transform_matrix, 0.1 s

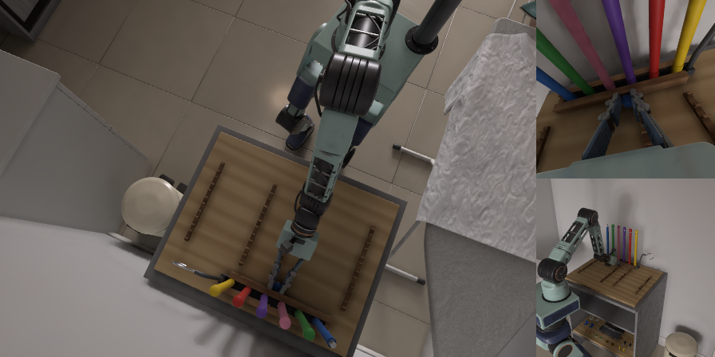R 681 210 48, 80 19 -57, 23 -97 0, 21. Base. Camera 647 159 1100, -17 -14 -97, -60 80 -1
matrix: 0.556 0.226 0.800 0.681 0.126 -0.974 0.187 0.210 0.821 -0.004 -0.571 0.048; gripper: 0.021
base: 0.000 0.000 0.000

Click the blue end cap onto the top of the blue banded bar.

matrix: 0.555 0.234 0.798 0.681 0.131 -0.972 0.194 0.211 0.821 -0.004 -0.571 0.070; gripper: 0.000
